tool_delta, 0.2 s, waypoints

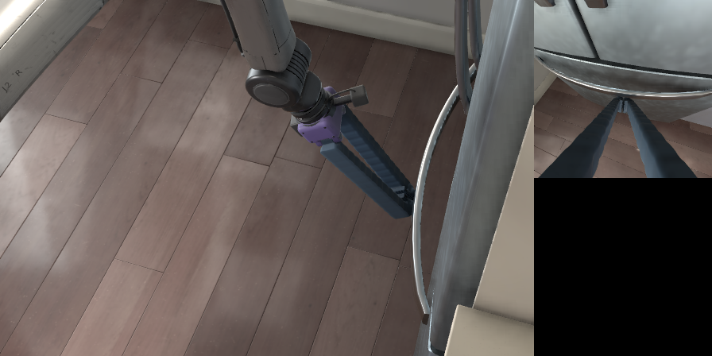R 219 1267 999, 53 85 7, -13 16 -98, 0. Camera 1903, -1 77 64, 100 2 0

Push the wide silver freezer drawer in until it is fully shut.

R510501504500501501501
